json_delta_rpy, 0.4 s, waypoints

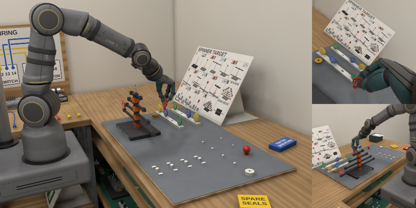R 502 50 140, 0 20 -98, 100 0 0, 0, tips 12 34 104, 20 45 106, 5 46 105. Base. Camera -5 -1044 487, 38 88 -29, 91 -41 -4

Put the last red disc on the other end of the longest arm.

{"arm": {"position": {"x": -67.6, "y": -72.4, "z": 12.9}, "rotation": {"roll": -0.3, "pitch": 0.0, "yaw": -0.2}, "thumb": {"thumb_x": 2.1, "thumb_y": 14.0, "thumb_z": -5.4}, "index": {"index_x": -1.8, "index_y": -6.7, "index_z": -2.7}, "middle": {"middle_x": 0.0, "middle_y": -5.4, "middle_z": -2.5}}, "base": {"forward": 0.2, "left": 0.3, "turn_left": 0.0}}
